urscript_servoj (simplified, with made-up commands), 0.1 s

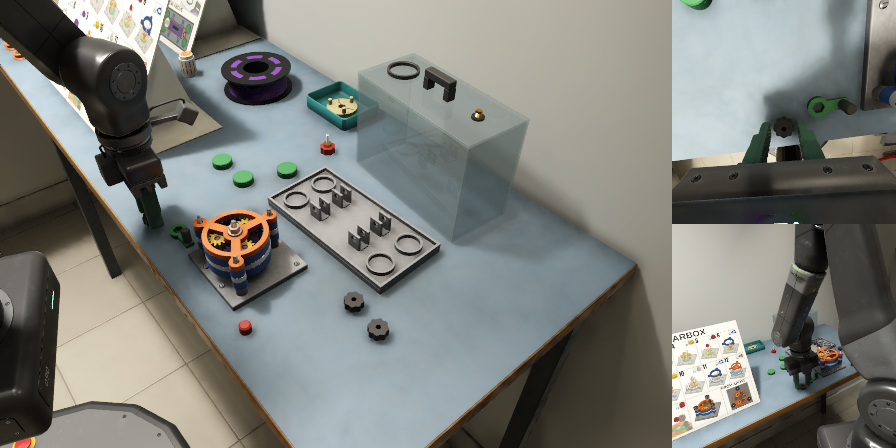R joints -40 29 123 0 28 23, 325 134 22, 0 0 -100, 29 -96 0, 34. Torso joints 458. Base. Camera 407 -542 567, 22 70 -68, 95 -31 -1
servoj([-0.6902, 0.5111, 2.1471, -0.0019, 0.4869, 0.3950])
rq_move(176)
set_torso([0.458])
set_base([0.000, 0.000, 0.0000])

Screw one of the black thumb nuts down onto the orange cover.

servoj([-0.6904, 0.5311, 2.1489, -0.0021, 0.4639, 0.3954])
